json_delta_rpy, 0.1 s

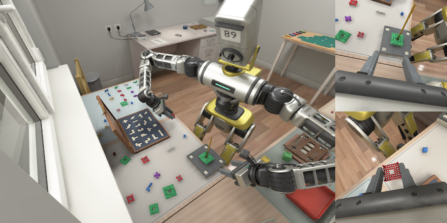R 211 -227 79, -52 47 -71, 66 75 0, 37. L 344 202 155, -16 -69 -71, -97 23 0, 55. Base. Camera 763 273 759, -54 -52 -66, -69 72 0

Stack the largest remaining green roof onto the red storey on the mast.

{"right": {"position": {"x": 3.9, "y": 17.0, "z": 16.4}, "rotation": {"roll": 0.1, "pitch": 0.0, "yaw": 2.0}, "grip": 0.27}, "left": {"position": {"x": 17.5, "y": -14.0, "z": -7.9}, "rotation": {"roll": 0.0, "pitch": 0.1, "yaw": -1.2}}}
